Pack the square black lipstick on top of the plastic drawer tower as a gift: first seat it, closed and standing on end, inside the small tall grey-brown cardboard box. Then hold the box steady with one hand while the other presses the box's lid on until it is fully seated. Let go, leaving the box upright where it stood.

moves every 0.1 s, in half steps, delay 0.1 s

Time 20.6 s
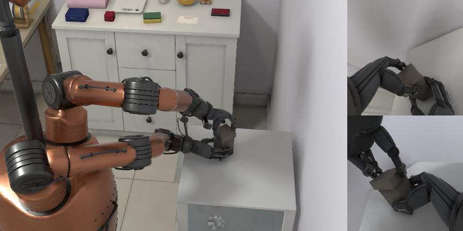C539 R534822604581526552554500416046t512509604i517567606m503567606r489567602e463770542 L536807604519598493416512447053t513494605i520427606m506428605r491464547e470721545

L498510499497500501500
L499512497
L501510498
L500510500
L497510501
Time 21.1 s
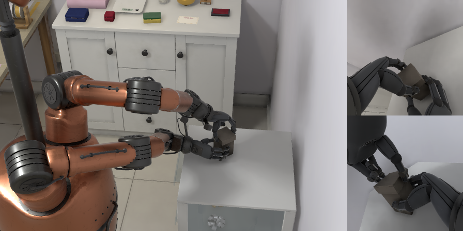C539 R534822604581526552554500416046t512509604i517567606m503567606r489567602e463770542 L536810604518598491416511447054t513494605i520427606m506428605r491464547e472722546

L498512499
L500512500
L500500500
hold
hold
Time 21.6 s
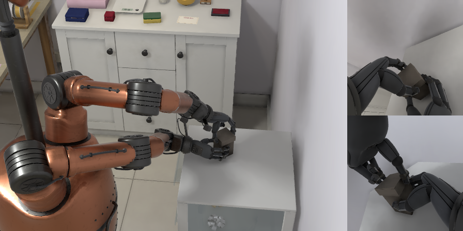C539 R534822604581526552554500416046t512509604i517567606m503567606r489567602e463770542 L536811604518598491416511447054t513495605i520427606m506428605r491464547e472723546

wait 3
L501504498
L501506498
L498508499
L498510499
hold
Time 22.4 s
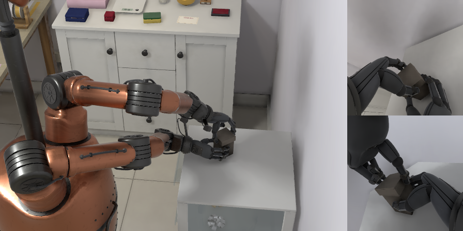C539 R534822603581526552554500416046t512509604i517567606m503567606r489567602e463770542 L536811604519598491416511447054t513495605i520427606m506428605r491464547e472724546

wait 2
Rt500514499i500492499m500496499r500498500 L501506498t500487500i500505500m499507499
Rt499500500i500499500m500499500r500499500 L501504498t499500500i500501500m500501500
Rt500498500i500502500m500502500r500502500 L500502500t500502500i500498500m500498500
R496498499t500497500i500504500m500504500r500504500 L498494499t500504500i500496500m500496500
R475494486t500492500i500510500m500511500r500510500 L496470500t500508500i500492500m500491500r500501502
R454486469t501486499i500516499m500515499r500514500 L491440501i500492500r500501504
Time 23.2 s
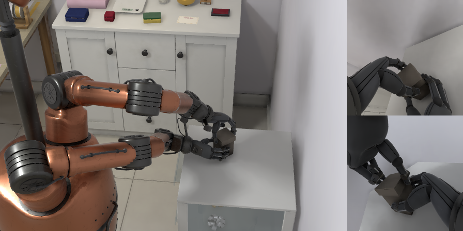C539 R534822603581526552554500416051t512506604i517569606m503569606r489569602e463769541 L536811604518598491416510447060t513498605i520425606m506425605r491464547e472723546

R434474456t501491500i500511500m500511500 L477418499t500503500i500496500m500495500r500501504
R425466451 L465410497m500499500r500501505
R433466458t500501500 L467422497r500501504
R450472469498500499500 L473442498r500500504e461436512
R474484483t500501500 L485468500e478462511
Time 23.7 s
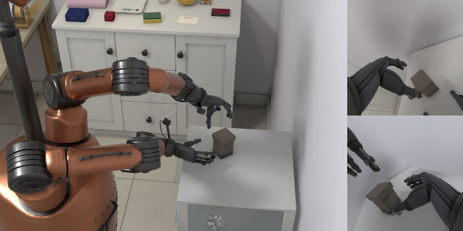C539 R517815593581526553554500416076t513495604i517583606m503583606r489583602e471761530 L529791604518598491416511447072t513503605i520418606m506418605r491466553e463704547

L496490500
hold
hold
hold
hold
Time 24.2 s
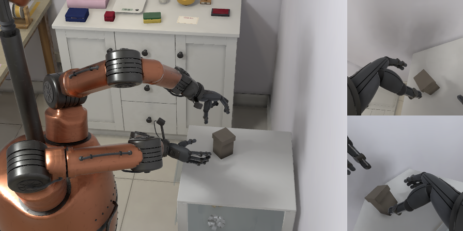C539 R514813591581526552554499416075t513496604i517583606m503583606r489583602e472759528 L528787604518598491416510447072t513503605i520418606m506418605r491466556e460700548

hold
hold
hold
hold
hold
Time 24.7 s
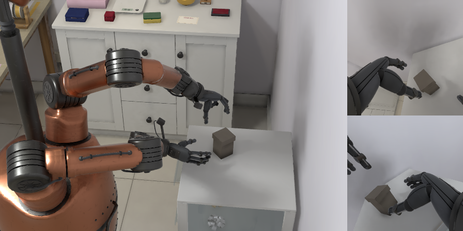C539 R514813591581526552554499416075t513496604i517583606m503583606r489583602e472759528 L528787604518598491416510447072t513503605i520418606m506418605r491466556e460700548

hold
hold
hold
hold
hold
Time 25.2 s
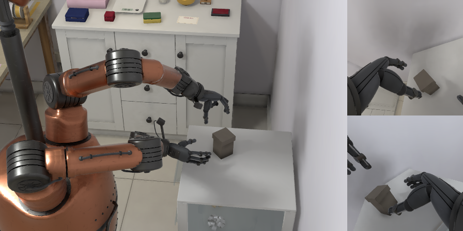C539 R514813591581526552554499416075t513496604i517583606m503583606r489583602e472759528 L528787604518598491416510447072t513503605i520418606m506418605r491466556e460700548

done
